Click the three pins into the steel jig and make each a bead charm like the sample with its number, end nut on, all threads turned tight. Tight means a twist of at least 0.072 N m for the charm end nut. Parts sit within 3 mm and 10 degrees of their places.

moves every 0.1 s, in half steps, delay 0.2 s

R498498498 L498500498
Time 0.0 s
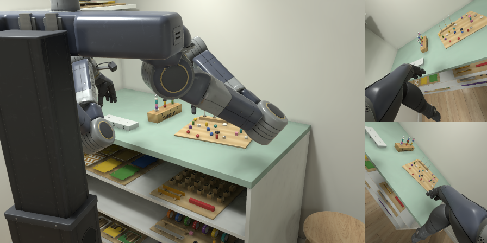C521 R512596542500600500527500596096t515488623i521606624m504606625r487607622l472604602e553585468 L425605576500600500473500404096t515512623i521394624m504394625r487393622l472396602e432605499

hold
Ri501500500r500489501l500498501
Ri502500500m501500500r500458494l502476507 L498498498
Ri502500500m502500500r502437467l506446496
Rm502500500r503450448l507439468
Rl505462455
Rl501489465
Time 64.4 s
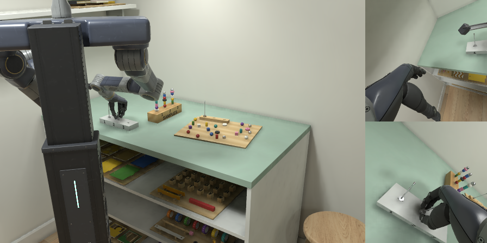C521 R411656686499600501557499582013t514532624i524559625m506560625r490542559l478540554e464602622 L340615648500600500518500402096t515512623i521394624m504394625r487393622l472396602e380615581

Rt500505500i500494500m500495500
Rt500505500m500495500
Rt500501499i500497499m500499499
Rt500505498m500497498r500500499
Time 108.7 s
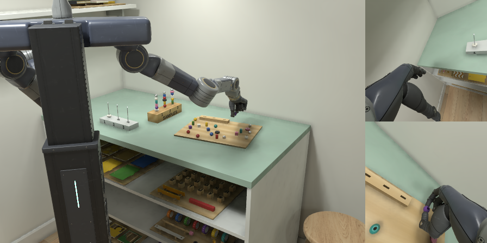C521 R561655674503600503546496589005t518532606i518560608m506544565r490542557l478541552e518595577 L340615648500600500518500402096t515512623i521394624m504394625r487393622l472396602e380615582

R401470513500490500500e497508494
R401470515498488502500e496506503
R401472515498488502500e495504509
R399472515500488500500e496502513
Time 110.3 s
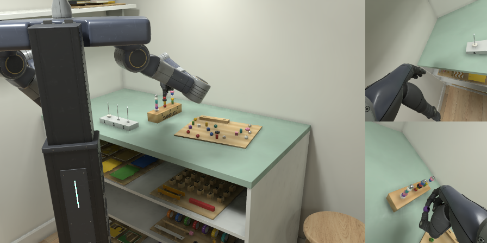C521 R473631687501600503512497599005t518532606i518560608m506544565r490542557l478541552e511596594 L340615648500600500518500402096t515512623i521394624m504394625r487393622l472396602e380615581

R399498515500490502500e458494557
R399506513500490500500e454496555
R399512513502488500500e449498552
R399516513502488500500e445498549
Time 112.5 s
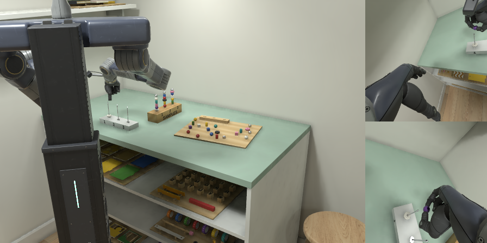C521 R401639699499600504484496599005t518532606i518560608m506544565r490542557l478541552e472593627 L340615648500600500518500402096t515512623i521394624m504394625r487393622l472396602e380616582

hold
R493500495
R485502492
R484506490500500498500
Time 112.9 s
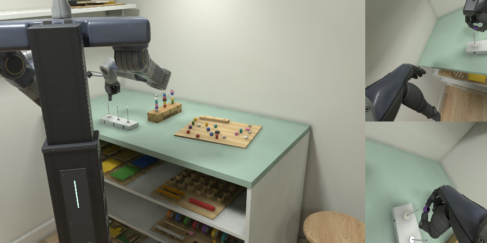C521 R401639699499600504484496599006t518532607i518560607m506544565r490542557l478541552e472593627 L340615648500600500518500402096t515512623i521394624m504394625r487393622l472396602e380616582

R489508492
R493508495
R498508498e498496502
R500508498
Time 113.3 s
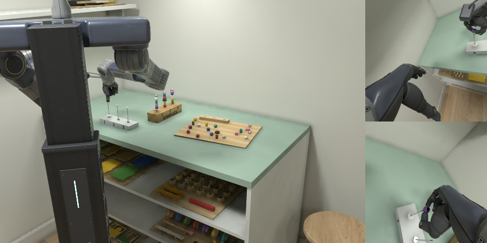C521 R398640697500600503484497599006t518532607i518560607m506544565r490542557l478541552e470593627 L340615648500600500518500402096t515512623i521394624m504394625r487393622l472396602e380616582

R502506498
hold
R500500498
hold
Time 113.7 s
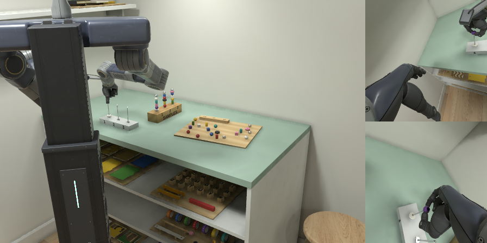C521 R398642697500600503484497599006t518532607i518560607m506544565r490542557l478541552e470593627 L340615648500600500518500402096t515512623i521394624m504394625r487393622l472396602e380616582

hold
R499516496
R499536496
R499554496
R500560498
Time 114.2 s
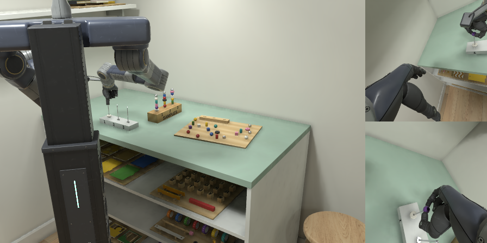C521 R398645697500600503484497599006t518532607i518560607m506544565r490542557l478541552e470594627 L340615648500600500518500402096t515512623i521394624m504394625r487393622l472396602e380616582

R499554496
R499540496i501497499e491508495
R500520498t500501500i500499500
Rt500499500i500501500
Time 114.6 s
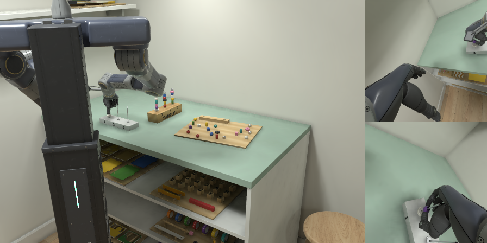C521 R398658697500600503484497599006t518532607i518560607m506544565r490542557l478541552e468599624 L340615648500600500518500402096t515512623i521394624m504394625r487393622l472396602e380616582

Rt500497500i500502499
R502498498t500496499i500503499
Rt500495501i499504500
Rt499497500i499505501m500499504r500499504l500499503
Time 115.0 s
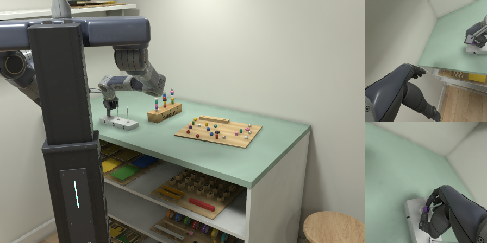C521 R398659697500600503484497599009t518530607i518562607m506544565r490542557l478541552e467599624 L340615648500600500518500402096t515512623i521394624m504394625r487393622l472396602e380615581

Rm500500506
Rm500500506
Ri500501500m500500505r500500502l500500502
Rm500500504r500500502
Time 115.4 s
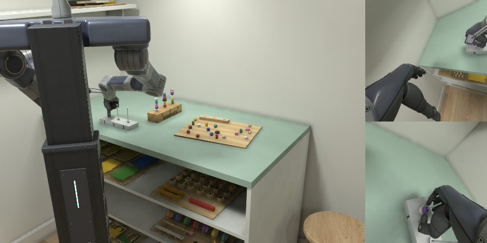C521 R398659697500600503484497599015t517526607i517567608m506544569r490541561l478540555e467599624 L340615648500600500518500402096t515512623i521394624m504394625r487393622l472396602e380615581

Rl501500502
Rr500500502
R500494498r500500502l501500502
R500476498r500500502
R500454498r500500502
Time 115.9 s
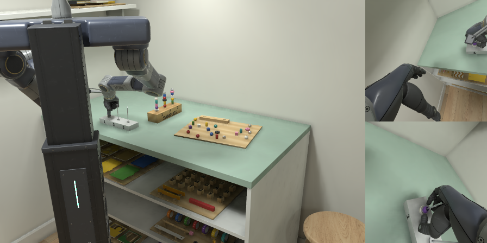C521 R398659697500600503484497599015t517526607i517568608m506544574r490541563l478540557e467599624 L340615648500600500518500402096t515512623i521394624m504394625r487393622l472396602e380615581

R500430498l500499501
R501418496t500501499e511470517
R511426494500504500500t500504499i500497499m500500499r500500499e516472514
R525444490500510500500t500501500i500499500m500500501r500500501e521482505
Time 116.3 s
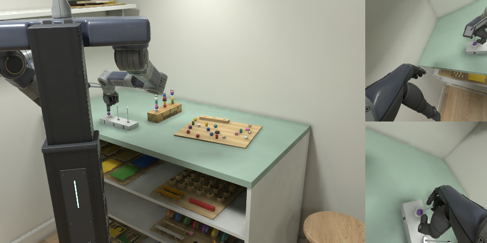C521 R398650697500600504484497599015t517526607i517568608m506544574r490541565l479540559e469596625 L340615648500600500518500402096t515512623i521394624m504394625r487393622l472396602e380615581

R546466481498516500500t500502499i500498499m500499500r500499500
R567482474500520500500t500499500i500500501m500500501r500500501
R584494469500526500500i500500501
R596498464500530500500i500501500e555520462
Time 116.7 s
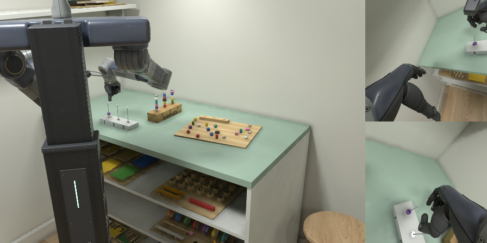C521 R402638696500600504489496599012t517528606i517566608m506544574r490541566l478539559e475593626 L340615648500600500518500402096t515512623i521394624m504394625r487393622l472396602e380615582

R601500461500532498500e556516457
R602502463498532498500e552518454
R600504463498532500500e547520451
R602508463500532500500i500499500e544520445
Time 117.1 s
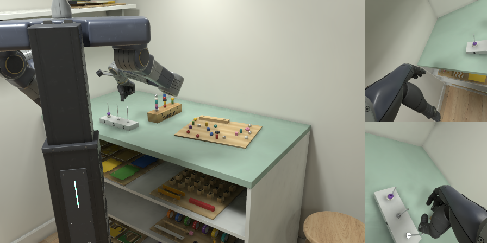C521 R425636688501600504513496599013t517527606i517567608m506544574r490540566l478539559e487597617 L340615648500600500518500402096t515512623i521394624m504394625r487393622l472396602e380615581

R601510461500530498500e540520442
R599512461498530498500e536518442
R600514463498532498500e532516443
R600514463500532498500e527516439
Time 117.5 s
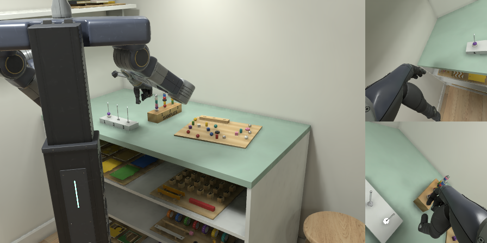C521 R447638680501600504537496593013t517527606i517566608m506544575r490540566l478539559e498602604 L340615648500600500518500402096t515512623i521394624m504394625r487393622l472396602e380615581

R600512463500530498500e525514438
R600512463500532500500e521512440
R598514463500532500500e516510441
R598514463500530498500e512508444
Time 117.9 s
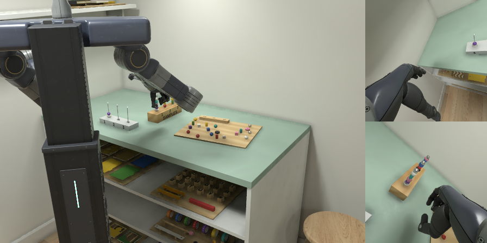C521 R467641673502600503555496583013t517527606i517566608m506544575r490540566l478539559e505606590 L340615648500600500518500402096t515512623i521394624m504394625r487393622l472396602e380615582

R599512461500532498500e510504448
R599512461500532500500e509504452
R600514463500532500500e506502457
R600514463500532498500e505500463
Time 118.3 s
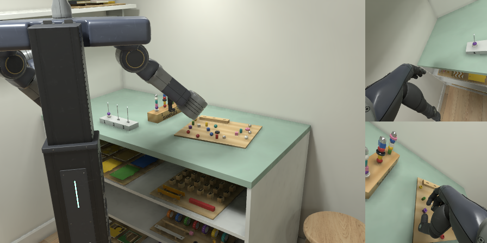C521 R493645664503600502576496565013t517527606i517566608m506544575r490540566l478539559e508608576 L340615648500600500518500402096t515512623i521394624m504394625r487393622l472396602e380615582

R598512463500530498500e503500467
R598512463500530500500e504498473
R600512463500532500500e503496479
R600512463500532498500e504496485
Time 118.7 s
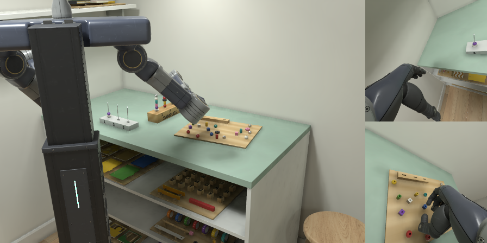C521 R515648656504600502589496545013t517527606i517566608m506544575r490540566l478539559e509608567 L340615648500600500518500402096t515512623i521394624m504394625r487393622l472396602e380615582

R599512461500530498500e506494489
R599512461500530498500e507492495
R594510466500530498500e509490503
R586510467500528500500e509488507
